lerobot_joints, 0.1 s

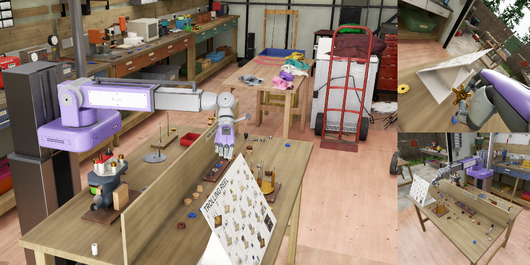R joints -7 91 166 -36 -85 82, 737 -28 209, 0 0 -100, 27 -96 0, 2, tips 17 31 104, 18 64 104, 7 33 70, -8 28 64, -17 31 56. Torso joints 701. Base. Camera 1161 -1478 907, -33 87 -36, 94 35 0
{"j1.pos": -6.5, "j2.pos": 90.8, "j3.pos": 165.5, "j4.pos": -36.4, "j5.pos": -85.0, "j6.pos": 82.0, "grip.pos": 2, "thumb_x.pos": 17.3, "thumb_y.pos": 31.3, "thumb_z.pos": 104.3, "index_x.pos": 18.1, "index_y.pos": 64.1, "index_z.pos": 104.2, "middle_x.pos": 6.7, "middle_y.pos": 32.7, "middle_z.pos": 70.0, "ring_x.pos": -7.6, "ring_y.pos": 27.7, "ring_z.pos": 64.5, "little_x.pos": -16.8, "little_y.pos": 30.7, "little_z.pos": 56.2, "t1.pos": 701.4, "forward.pos": 0.0, "left.pos": 0.0, "turn_left.pos": 0.0}

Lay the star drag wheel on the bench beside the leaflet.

{"j1.pos": -7.7, "j2.pos": 85.9, "j3.pos": 198.4, "j4.pos": -37.0, "j5.pos": -86.8, "j6.pos": 92.5, "grip.pos": 0, "thumb_x.pos": 17.8, "thumb_y.pos": 37.6, "thumb_z.pos": 101.2, "index_x.pos": 19.3, "index_y.pos": 58.5, "index_z.pos": 102.7, "middle_x.pos": 6.7, "middle_y.pos": 32.8, "middle_z.pos": 69.7, "ring_x.pos": -7.8, "ring_y.pos": 27.7, "ring_z.pos": 64.3, "little_x.pos": -16.5, "little_y.pos": 30.7, "little_z.pos": 56.6, "t1.pos": 701.4, "forward.pos": 0.1, "left.pos": 0.0, "turn_left.pos": 0.0}
